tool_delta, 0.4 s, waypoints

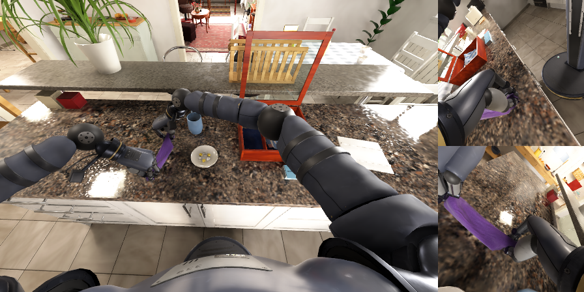R -229 486 422, -1 100 0, -100 -1 5, 0, tips 16 30 124, 24 43 123, 6 42 123, -10 43 56, -22 42 51. L -245 483 239, 1 100 0, -100 1 5, 0, tips 13 -34 125, 23 -48 125, 3 -47 126, -10 -43 56, -22 -42 51. Base. Head -6 52. Camera 547, 0 78 62, 100 0 0

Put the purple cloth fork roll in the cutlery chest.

R490452431t501517495i497495498m498495497r500500500l500499500 L488447435499499501500t504475491i497511496m502510494r500500500l500500500 B500500500
